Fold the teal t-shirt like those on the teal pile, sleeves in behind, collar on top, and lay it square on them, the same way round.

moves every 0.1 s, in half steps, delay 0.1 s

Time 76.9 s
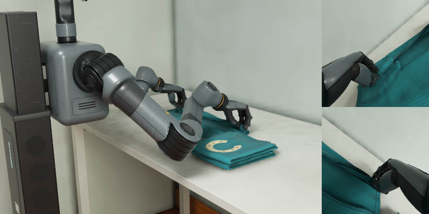C514 R571613635527595514584469544000t518548620i525561625m506558625r487553621e510590532 L518611697526596513415529455000t517454621i524442625m506444624r487449621e401590712

R502496501494500508500t499486504i500499499 L502498501497500507500t500511503i500499500
R502496501495500511500t499479504i500504499m500507500r499509500 L504498502496500509500t500518503i501493500m500491500r499492500
R502498501494500513500t500488502i500502500m500502500r500502500 L505498502495500511500t500511502i500497500m500497500r500497500
R504496502493500512500t500491500i501506500m500506500r499506500 L505498502493500510500t500509500i501494500m500494500r499493500
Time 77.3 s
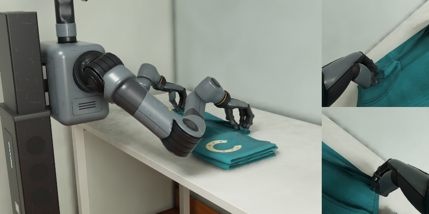C514 R571613635521597511586477546014t517532624i525562624m506562625r486562621e513588534 L519611697520597511414523455013t517467624i525439625m506438624r486440621e404589712

R504496502492500514500t500499500i500502500m500502500r500502500 L505498502493500512500t500501500i500498500m500499500r500497500
R504496502494500515500t500495500i501507500m500507500r499507500 L505500504494500515500t500505500i501493500m500493500r499492500
R504496502493500516500t500495500i501506500m500506500r499506500 L507498503494500515500t500506500i501493500m500493500r499493500
R507496503490500518500 L513500506491500516500
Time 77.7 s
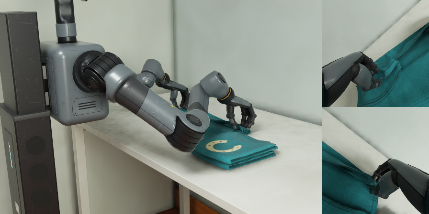C514 R572613636510599506588488547025t517526624i525567624m506567625r486567621e516586537 L520611698510599506412512454023t517473624i525433625m506433624r486433621e408587713

R510496507489500519500 L516500509489500519500
R512496507489500521500 L518502510489500521500
R511496505489500521500 L518504510489500521500
R507500503489500519500 L513506506489500519500
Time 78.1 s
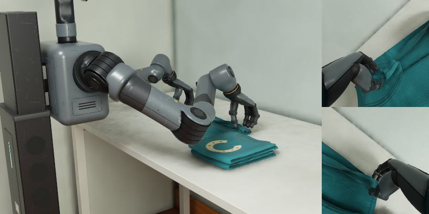C514 R573612637495600497588506547031t517523624i526570624m506571625r485571621e520583543 L523611699496600498412495453032t517477624i526429625m506429624r485429621e416584713

R502502501491500516500 L505506502490500518500
R498504499492500514500 L502506501492500514500
R496504498495500511500 L500506500493500510500
R493506497497500507500 L496506498e504494502
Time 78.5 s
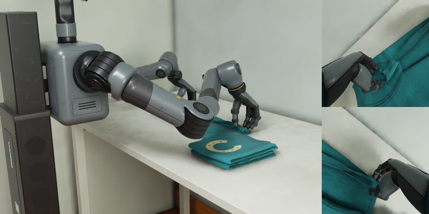C514 R573613636483598491587519546031t517523624i526570624m506571625r485571621e523580549 L523613700484598491413482454032t517477624i526429625m506429624r485429621e423582713

R490506493 L492504494e496496505
R484504491 L484502491
R481504489 L479502489
R481504489e495500481 L476500490
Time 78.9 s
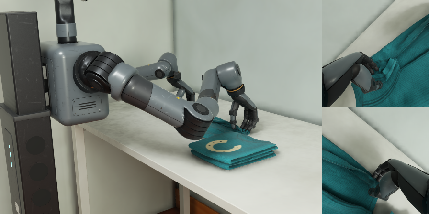C514 R570614635481598490586521546031t517523624i526570624m506571625r485571621e522581548 L521613698483598491413480454032t517477624i526429625m506429624r485429621e422582713

R481502489 L475500487
R481502489 L475500487
R481502489 L473500488
R479500489 L471500487
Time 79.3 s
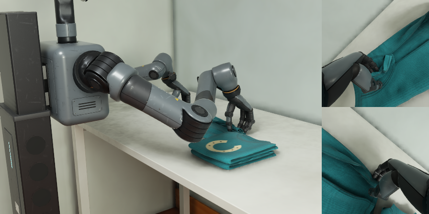C514 R566614633481598490586521546031t517523624i526571624m506571625r485571621e521581544 L516614696483598491413480454032t517477624i526429625m506429624r485429621e418583714

R479500489 L470500485
R479500489 L470500485
R481498489 L468500484501500503500
R481500489 L468500484
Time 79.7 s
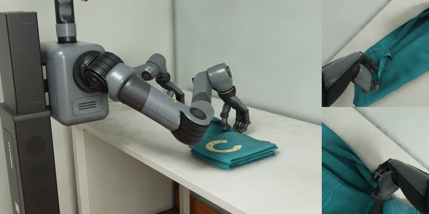C514 R562614630481598490586521546031t517523624i526571624m506571625r485571621e520582541 L509613693483598491413480454032t517477624i526429625m506429624r485429621e413584714

R481500489 L470500485
R481502489 L471500485
R482500490 L473500486
R484500493 L477500488
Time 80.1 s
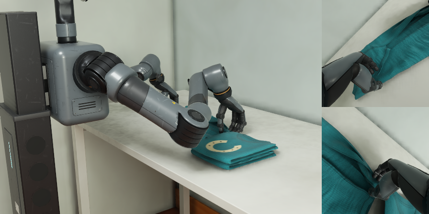C514 R558614628481598490586521546031t517523624i526571624m506571625r485571621e518583538 L503613689482598491413480454032t517477624i526429625m506429624r485429621e408585714

R487500494 L481500489
R489498495 L484498491
R491494496501500498500 L488494493501500498500
R491482496502500496500 L492484494502500496500
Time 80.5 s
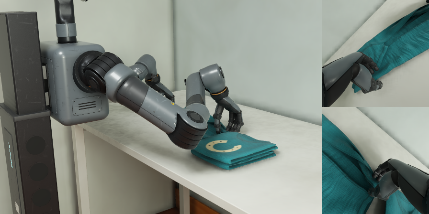C514 R555614627481598490586521546031t517523624i526571624m506571625r485571621e517583536 L499613687482598491413480454032t517477624i526429625m506429624r485429621e405585714

R490470498502500495500 L492472494502500495500
R492460499503500493500 L493464495503500493500
R494460499503500493500 L495464496503500493500
R496474498502500495500 L497476497502500495500
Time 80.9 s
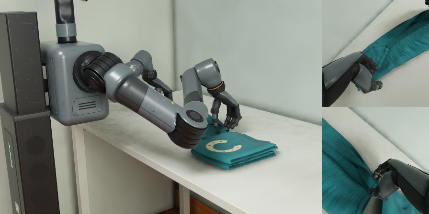C514 R553607626486599492587516546031t517523624i526571624m506571625r485571621e517582534 L497607686487599493413485454032t517477624i526429625m506429624r485429621e403585715

hold
L500500500
hold
hold
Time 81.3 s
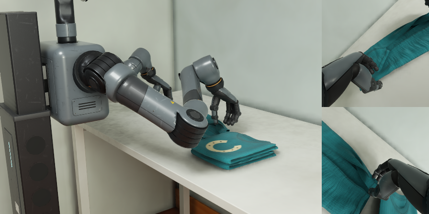C514 R553605626488599493588514546031t517523624i526571624m506571625r485571621e517582534 L497605686488599494412487454032t517477624i526429625m506429624r485429621e403584715

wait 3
R500498500 L501498498
R494496499500504500500t500498500i500502500m500502500r500502500 L509496495500506500500t500502500i500498500m500498500r500498500
R490494498501510498500t500497500i500503500r500503500 L517492492501512498500t500503500
R487494494501514498500t500496500i500504500m500504500r500504500 L524490491501514498500t500504500i500497500m500497500r500496500
R484494493502516496500i500502500m500502500r500502500 L527488488501518498500r500498500
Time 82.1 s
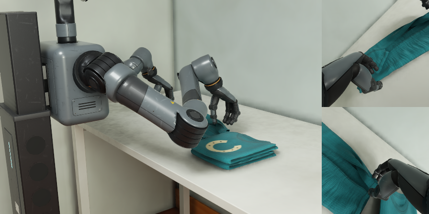C514 R552604626488599494589514543034t517522624i526572624m506572625r485572621e517582534 L499604685488599494410487458035t517478624i526428625m506427624r485428621e405584715

R480492491502518496500t500496500i500503500m500504500r500503500 L531486485501522498500t500504500i500496500m500496500r500496500
R480494491501522498500t500498500m500502500 L534484482502524496500t500502500i500498500m500498500r500498500
R477494492502524496500t500496500i500504500m500504500r500504500 L538486482502524496500t500504500i500496500m500496500r500496500
R476494494500526496500 L540486478502526496500
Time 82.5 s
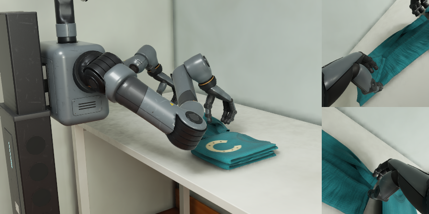C514 R548603624489599497595511530042t517518624i526576624m506576625r485576621e516584534 L506601682489599497405489472042t517482624i526424625m506424624r485424621e411582716

R476494494500526496500 L541486476499530497500
R477494492500528496500 L544484475500532496500
R477498492500530496500 L547486473500532496500
R481498494502530496500e504500515 L546488470500534496500
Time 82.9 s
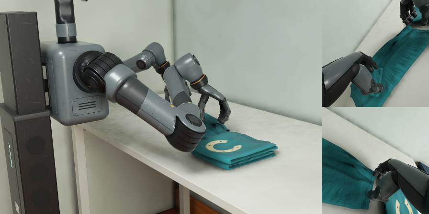C514 R543602623492600499599508511047t517515624i526578624m506579625r485579621e516586537 L515598677491600500401491493048t517485624i526421625m506421624r485421621e419581715

R482500496499530497500e530456502 L547490468500536496500
R483500495499532497500e549414493 L548490466500536496500
R485502494499534497500e550400496 L548494464499536497500
R485506494499534497500e541406505 L547496462499536497500
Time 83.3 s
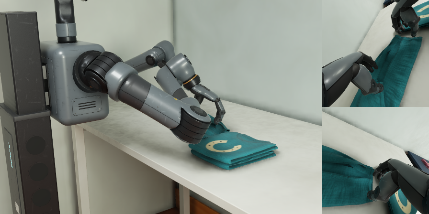C514 R539602622495600501599505488047t517515624i526578624m506579625r485579621e521578538 L525596670494600502402494519048t517485624i526421625m506421624r485421621e428578713

R487508494499532497500e533416514 L547498462498538495500
R488510497501530498500e525428522 L547500462498538495500
R487510499500530500500e521440522 L546502459497538497500
R490512498498530499500e517454527 L547502457497538497500
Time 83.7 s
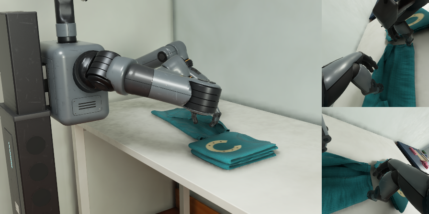C514 R536604621498600501594502465047t517515624i526578624m506579625r485579621e529560540 L536596662497600502411496546048t517485624i526421625m506421624r485421621e439575709

R492514499499528497500e513462530 L548504455497538497500
R493514501499524497500e510470526 L545504456497538497500
R493512501500520500500e507480525 L541506457497536497500
R495510502500520500500e506484522 L539506456499534497500
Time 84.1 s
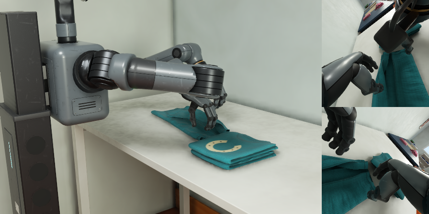C514 R535607621500600500584501446047t517515624i526578624m506579625r485579621e532551546 L546597653499600501428499569048t517485624i526421625m506421624r485421621e450572701

R496510500500516500500e504490517 L534508456499532497500
R497508501500512500500e503494514 L529506458499530497500
R498506499e501492512 L524510460498528499500
R500502500500502500500e500498504 L520512463500526500500
